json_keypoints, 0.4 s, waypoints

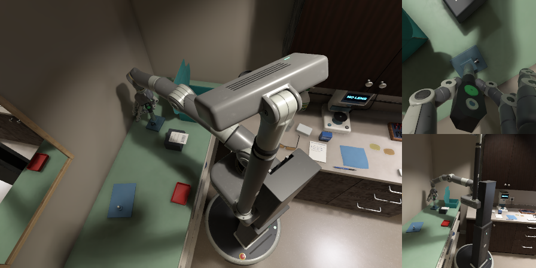R 805 166 1024, 0 0 -100, -1 100 0, 22, tips 0 -25 176, 30 107 171, 0 21 178, -30 100 175. Base. Camera -179 373 2153, 46 -27 -85, -59 -80 -7
{"arm": {"points": [805.5, 166.4, 1144.5, 805.4, 145.2, 1024.5, 805.2, 187.5, 1024.5], "thumb": [0.0, -24.8, 175.6], "index": [30.3, 106.9, 171.1], "middle": [0.0, 20.8, 177.7], "ring": [-30.3, 100.0, 174.6]}, "base": [0.0, 0.0, 0.000]}

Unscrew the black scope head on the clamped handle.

{"arm": {"points": [806.5, 166.3, 1146.3, 813.3, 154.1, 1026.3, 799.1, 178.2, 1026.3], "thumb": [0.0, -5.3, 168.0], "index": [30.3, 108.2, 170.4], "middle": [0.0, -9.0, 164.4], "ring": [-30.3, 99.7, 174.7]}, "base": [0.8, 0.0, 0.000]}
